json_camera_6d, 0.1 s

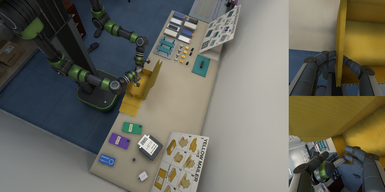R -30 -156 1015, 49 -25 83, -54 66 52, 39, tips 0 -29 145, 12 28 147, -12 28 147. L -33 -218 1146, 3 46 89, -36 83 -42, 6, tips 0 15 144, 12 -8 144, -12 -7 145. Base. Camera 1887, 8 -36 -93
{"right": {"position": [-0.030, -0.156, 1.015], "rotation": [0.683, 0.704, -0.193, -0.538, 0.664, 0.519], "gripper": 0.039, "thumb": [0.000, -0.029, 0.145], "index": [0.012, 0.028, 0.147], "middle": [-0.012, 0.028, 0.147]}, "left": {"position": [-0.033, -0.218, 1.146], "rotation": [0.932, 0.306, -0.194, -0.361, 0.833, -0.420], "gripper": 0.006, "thumb": [0.000, 0.015, 0.144], "index": [0.012, -0.008, 0.144], "middle": [-0.012, -0.007, 0.145]}, "base": [0.000, 0.000, 0.000]}

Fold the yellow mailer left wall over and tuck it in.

{"right": {"position": [-0.021, -0.174, 1.034], "rotation": [0.698, 0.683, -0.215, -0.510, 0.685, 0.520], "gripper": 0.039, "thumb": [0.000, -0.029, 0.145], "index": [0.012, 0.028, 0.147], "middle": [-0.012, 0.028, 0.147]}, "left": {"position": [-0.033, -0.218, 1.146], "rotation": [0.932, 0.305, -0.195, -0.360, 0.832, -0.422], "gripper": 0.000, "thumb": [0.000, -0.005, 0.134], "index": [0.012, 0.005, 0.138], "middle": [-0.012, 0.008, 0.137]}, "base": [0.000, 0.000, 0.000]}
